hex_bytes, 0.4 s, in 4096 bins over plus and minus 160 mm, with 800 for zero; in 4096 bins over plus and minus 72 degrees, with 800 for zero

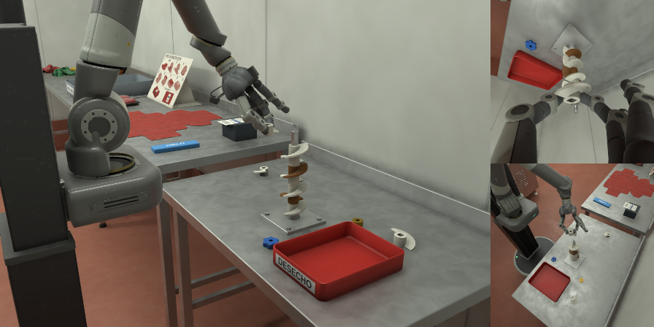R 53 315 1236, 56 81 -15, 36 -8 93, 25, tips 0 -27 176, 30 95 176, 0 22 178, -30 103 174. Camera 610, 0 33 94, 100 1 0

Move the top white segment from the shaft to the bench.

C2A7449F6845803850EDC800800800800800800800800800800800800
